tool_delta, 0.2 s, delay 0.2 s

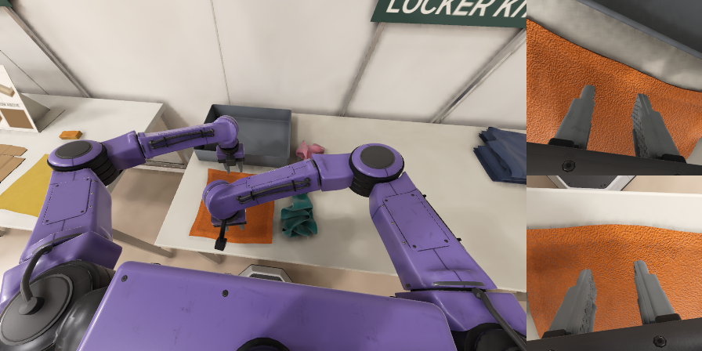R -98 595 182, 0 100 0, -99 0 -10, 41. L -117 596 416, 0 100 -1, 99 0 11, 40. Base. Head 7 57. Camera 1485, 0 84 54, 100 0 0

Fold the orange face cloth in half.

R512520522499500522500 L498517522500500522500 B500500500 E500500
